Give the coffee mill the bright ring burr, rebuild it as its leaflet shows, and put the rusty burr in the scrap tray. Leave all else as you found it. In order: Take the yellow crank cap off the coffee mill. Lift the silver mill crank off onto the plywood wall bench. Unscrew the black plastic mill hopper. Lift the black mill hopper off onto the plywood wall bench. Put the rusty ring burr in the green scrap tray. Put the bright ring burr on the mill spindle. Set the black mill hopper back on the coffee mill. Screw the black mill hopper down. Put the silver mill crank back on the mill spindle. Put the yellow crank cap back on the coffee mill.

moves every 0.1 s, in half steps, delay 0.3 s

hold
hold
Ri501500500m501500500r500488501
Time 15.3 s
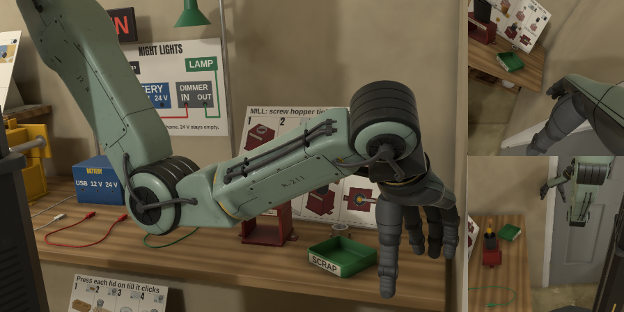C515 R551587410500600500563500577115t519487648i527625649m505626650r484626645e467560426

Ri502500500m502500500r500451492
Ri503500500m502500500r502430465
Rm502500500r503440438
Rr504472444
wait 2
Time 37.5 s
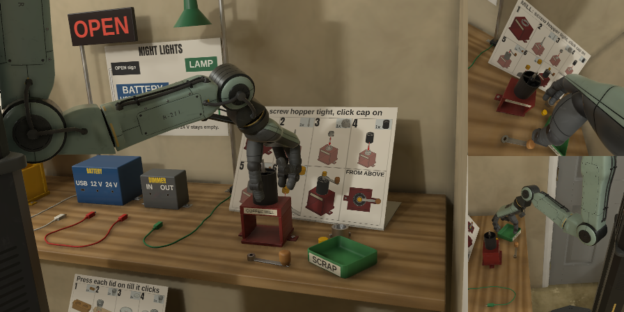C515 R511583505500600500573500568072t519511649i531602650m508602650r487549580e414535447

R495472541501538501500
R496474540500538500500
R495480538500536500500
R495486535500536500500
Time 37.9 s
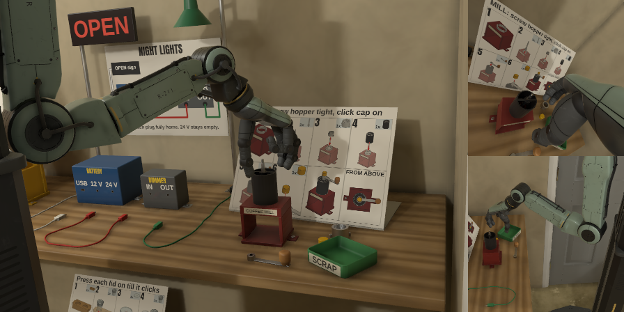C515 R509575515500600500589500545072t519511649i531602650m508602650r487549580e418535446

R495490532500536500500
R498498527500536500500
R498510516500536503500
R500520508500536503500
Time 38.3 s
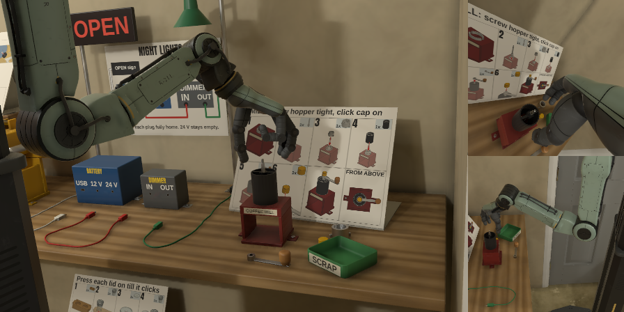C515 R508571523501600500598499517072t519511649i531602650m508602650r487549580e424536451

R498528504500536500500
R499532501500536500500
R500532500500538500500
R500532500500538500500
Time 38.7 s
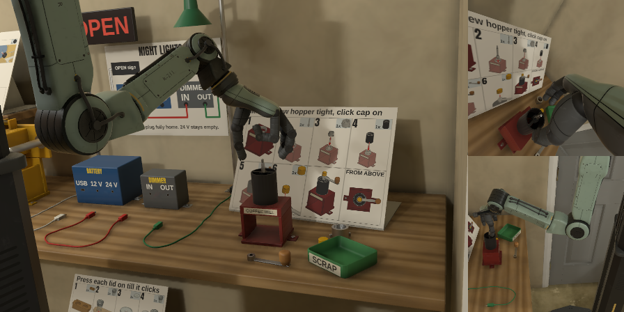C515 R507574526500600500599500489072t519511649i531602650m508602650r487549580e428535457

R500530500500536500500
R500528500499536501500
R501526501499534501500
R500524500500530500500
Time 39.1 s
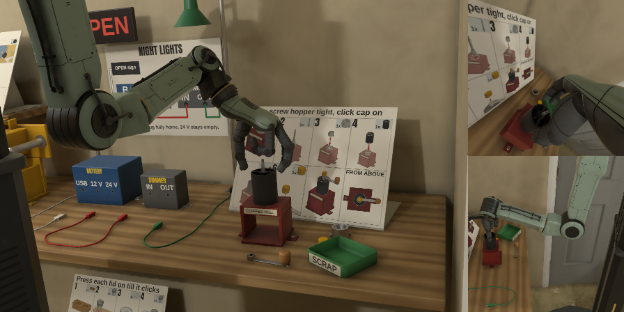C515 R507581526500600501592500461072t519511649i531602650m508602650r487549580e432535462

R500518500500522500500
R500510500499512501500
hold
R499500499500502500500
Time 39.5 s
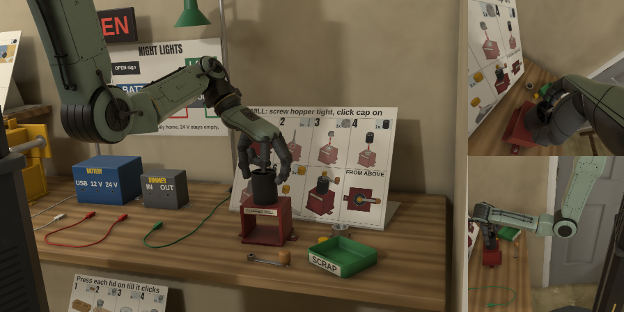C515 R507586526500600500581500442072t519511649i531602650m508602650r487549580e435534467

hold
hold
hold
hold
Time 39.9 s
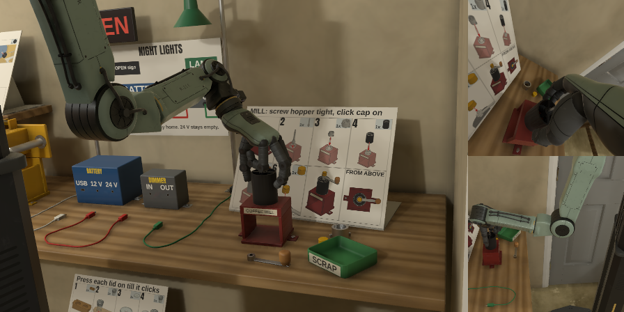C515 R507587526500600500577500437072t519511649i531602650m508602650r487549580e436534469

hold
R501500501t500505500i500496500m500497500
Rt500506500i500494500m500495500
R503500500t500506500m500495500
Rt500504500i500495500m500495500
Rt500504500i500495500m500495500
Ri500495500m500495500
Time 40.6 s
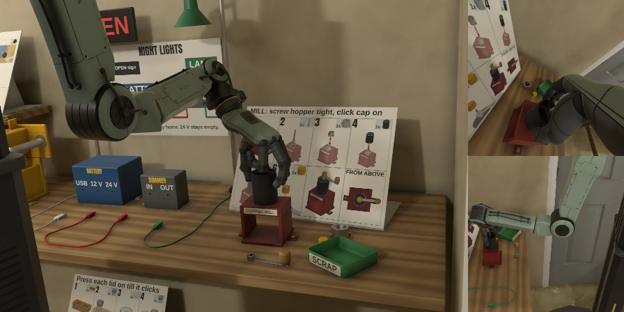C515 R508587526500600500577500437062t520516649i531597650m508598650r487549580e436534469

Rt500499500i500495500m500495500
Rt500498500i500496500m500495500
Rt499500500i500501500m501500500
Rt501517498i499494499m500494498r500500498
